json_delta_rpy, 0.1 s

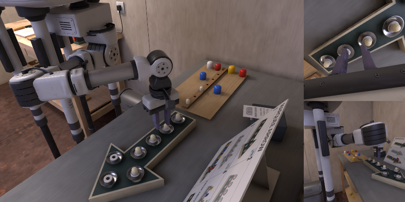R 568 -145 111, -1 0 -100, -53 -85 1, 30. Base. Camera 831 -654 597, -42 72 -56, 89 46 -7

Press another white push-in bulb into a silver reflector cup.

{"arm": {"position": {"x": 1.3, "y": 24.2, "z": -0.4}}}
